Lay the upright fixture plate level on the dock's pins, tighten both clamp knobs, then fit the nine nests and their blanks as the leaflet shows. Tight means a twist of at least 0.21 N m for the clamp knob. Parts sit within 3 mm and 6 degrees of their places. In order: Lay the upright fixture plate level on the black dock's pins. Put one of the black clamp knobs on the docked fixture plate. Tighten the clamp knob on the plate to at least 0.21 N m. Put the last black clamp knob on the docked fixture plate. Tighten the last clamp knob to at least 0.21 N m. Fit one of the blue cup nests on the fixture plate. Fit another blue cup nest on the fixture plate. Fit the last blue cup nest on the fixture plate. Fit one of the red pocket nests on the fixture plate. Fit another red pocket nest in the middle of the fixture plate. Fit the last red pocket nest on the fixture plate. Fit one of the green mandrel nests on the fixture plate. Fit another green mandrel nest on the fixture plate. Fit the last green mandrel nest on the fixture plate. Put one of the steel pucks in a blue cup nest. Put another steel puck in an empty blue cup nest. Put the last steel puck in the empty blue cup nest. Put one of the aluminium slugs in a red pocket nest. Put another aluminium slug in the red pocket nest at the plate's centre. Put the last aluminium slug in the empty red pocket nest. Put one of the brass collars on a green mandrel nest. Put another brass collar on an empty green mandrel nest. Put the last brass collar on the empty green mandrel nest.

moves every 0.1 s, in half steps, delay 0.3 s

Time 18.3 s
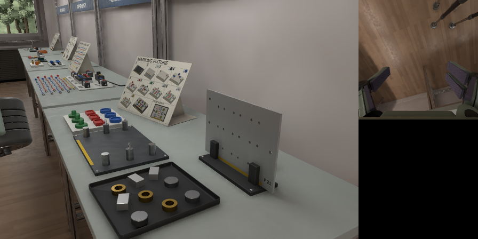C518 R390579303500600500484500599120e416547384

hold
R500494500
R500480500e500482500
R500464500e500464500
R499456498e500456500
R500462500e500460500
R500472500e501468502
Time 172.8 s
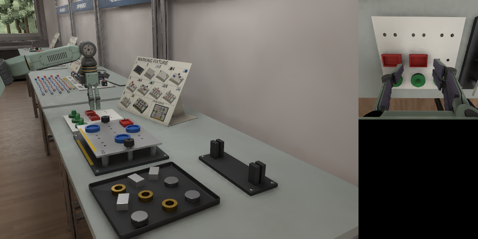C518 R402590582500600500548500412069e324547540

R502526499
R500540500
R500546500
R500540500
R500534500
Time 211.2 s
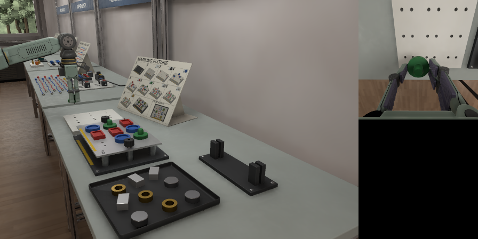C518 R382580581500600501547501412050e309542532

R554502406
R554502406
R554500406
R554500406
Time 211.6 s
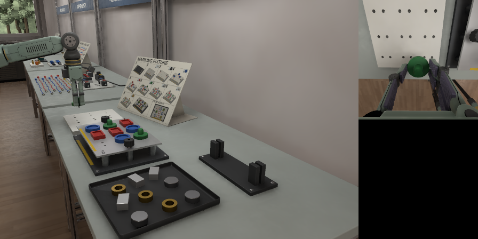C518 R393580561500600501547501412050e310538531

R555500408
R556500405
R554500406e553486515
R554500406e563510528
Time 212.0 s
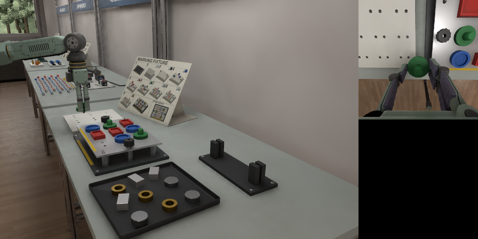C518 R404580541500600501547501412050e315534532

R555500408e571508526
R554502406e574494515
R552500407e582502517
R552500407e589502513
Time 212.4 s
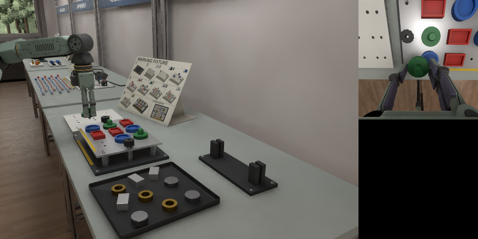C518 R416580521500600501547501412050e326532535

R553500409e596504509
R553502409e601508506
R548514416e591502498
R541528427e581514497
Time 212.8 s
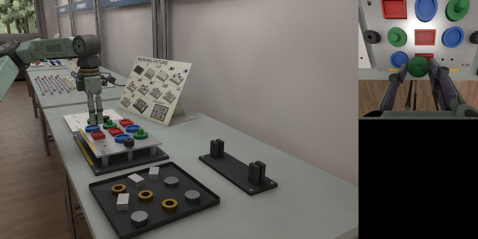C518 R427580500500600501547501412050e344531539

R523536456e557538506
R510536485e528540512
R502522499497500499500e504520507
hold
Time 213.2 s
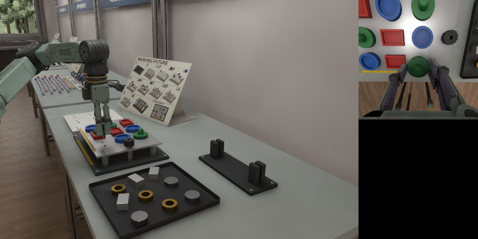C518 R437585483500600501547501412050e367535539

hold
R500500500
hold
hold
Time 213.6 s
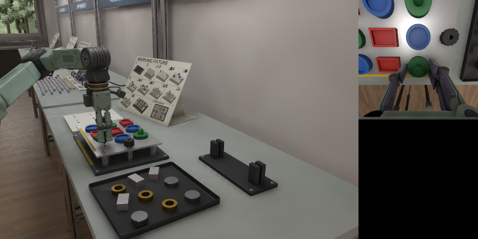C518 R437588483500600499547500412050e368537540

R500502500
R500506500
R500508500
R500510500
R500510500
R500508500
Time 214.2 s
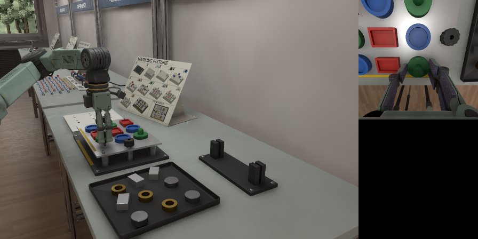C518 R437589483500600499547500412050e368538540

R498508501
R498510501
R500508500
hold
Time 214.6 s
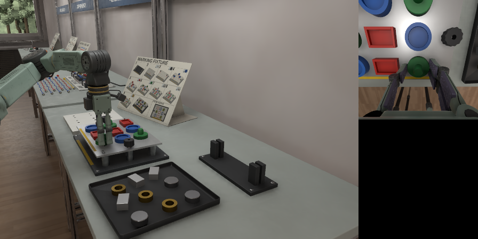C518 R437591483500600500547500412050e368538540

hold
R500500500500500500514
R500500500500500500511
hold
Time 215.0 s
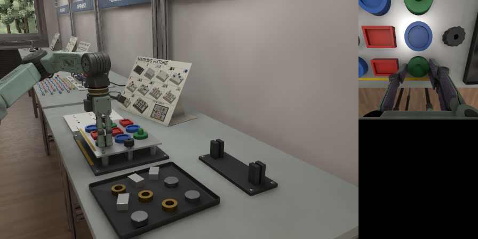C518 R437592483500600500547500412050e368539540

hold
hold
hold
R500488500
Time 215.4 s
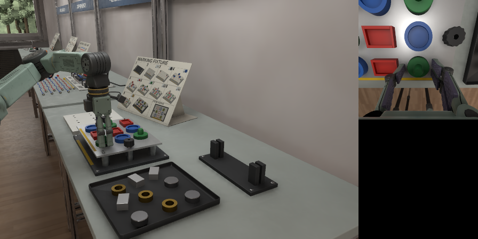C518 R437592483500600500547500412061e368539540

R500466500
R513450490
R538444473
R560456456
R575478442
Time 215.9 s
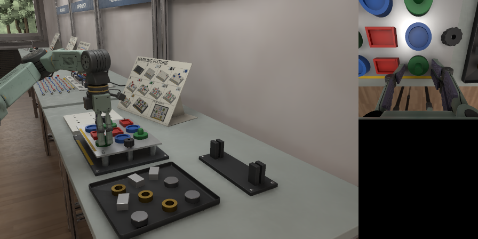C518 R437589483500600500547500412061e367538540

R583496436500500500493
R587500435e601498451
R586500436e605528453
R586502436e599528447
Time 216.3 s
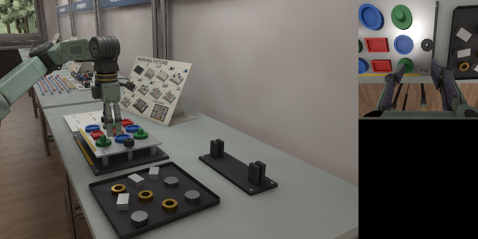C518 R448580474499600500547500412061e381531533

R586504434e588514437
R585502435e576504432
R586502434e574506424
R587502435
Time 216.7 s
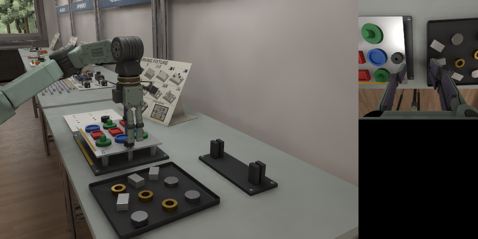C518 R469580459499600500547500412054e407534518

R578518443
R565544453
R543556470
R521552488
